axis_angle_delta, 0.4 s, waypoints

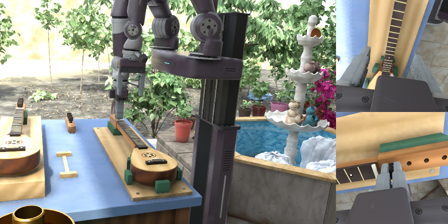R 292 -76 94, 0 0 -100, -3 -100 0, 8. L 304 105 231, 0 0 -100, -100 3 0, 70. Base. Camera 663 1275 445, -39 -89 -22, -92 39 8

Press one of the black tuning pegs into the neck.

right position: 0.0 0.0 -1.3; rotation: 0.22 -0.97 -0.01 0.1; gripper: 0.0
left position: 0.1 0.0 0.0; rotation: 0.63 0.78 -0.03 0.1
base: 0.0 0.0 0.0
